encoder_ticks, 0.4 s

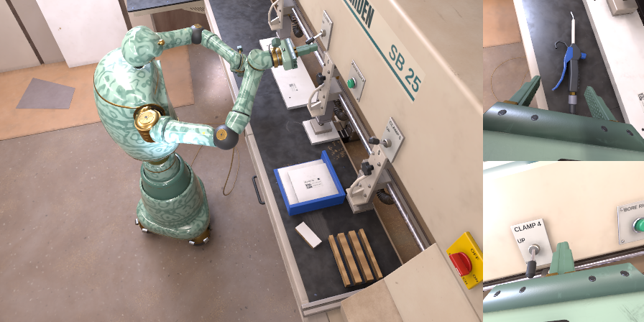R joints 102 37 -64 89 33 -70 -101, 685 -237 1477, 99 -8 15, -8 -100 -1, 0. L joints 78 29 -83 94 102 -143 -2, 534 231 995, 25 52 -82, 89 -45 0, 85. Torso joints 373. Base. Camera 207 -1275 2379, 10 57 -82, 97 -23 -4
3210,2465,1323,3060,2423,1254,904,0,2940,2383,1107,3117,3211,423,2023,85,373,0,0,2048

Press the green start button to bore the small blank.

3212,2559,1332,3037,2463,1274,846,0,2940,2383,1107,3118,3211,423,2024,85,373,0,0,2048
